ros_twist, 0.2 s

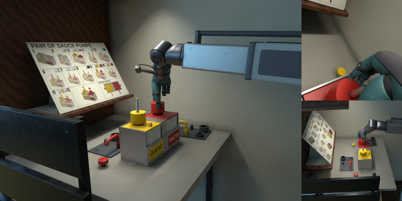R 744 -248 171, 0 0 -100, 43 -90 0, 46, tips 14 14 122, 24 75 123, 6 75 123, -8 29 69, -17 30 59. Base. Camera 385 603 388, 40 -89 -22, -91 -41 -3

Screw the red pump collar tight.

twist: {linear: {x: -0.003, y: -0.003, z: -0.002}, angular: {x: 0.04, y: -0.04, z: -1.98}}
gripper: {position: 0.031}
thumb: {thumb_x: 0.000, thumb_y: 0.000, thumb_z: 0.000}
index: {index_x: 0.000, index_y: 0.000, index_z: 0.000}
middle: {middle_x: 0.000, middle_y: 0.000, middle_z: 0.000}
ring: {ring_x: 0.000, ring_y: -0.003, ring_z: -0.011}
little: {little_x: 0.000, little_y: 0.000, little_z: 0.000}
cmd_vel: {linear: {x: 0.000, y: 0.000}, angular: {z: 0.00}}
